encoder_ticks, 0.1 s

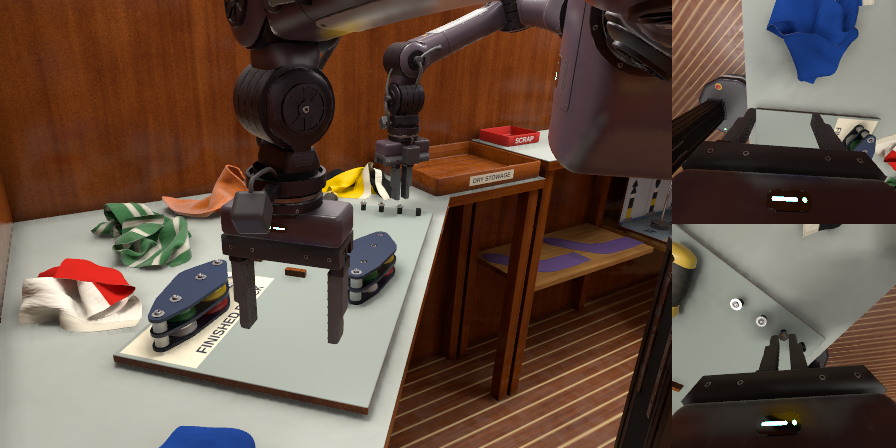R joints 106 70 -126 114 -69 -3 0, 394 -330 63, -1 0 -100, -74 -68 0, 13. L joints 122 76 -126 120 -82 4 42, 386 346 147, 0 0 -100, 100 1 0, 79. Torso joints 730. Base. Camera 223 736 416, 27 -89 -37, -96 -29 0
3252,2841,617,3346,1265,2012,2043,13,3442,2914,611,3409,1115,2094,2525,79,730,0,0,2048

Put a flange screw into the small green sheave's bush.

3253,2844,617,3351,1267,2008,2046,13,3442,2915,611,3411,1114,2094,2526,79,730,0,0,2048
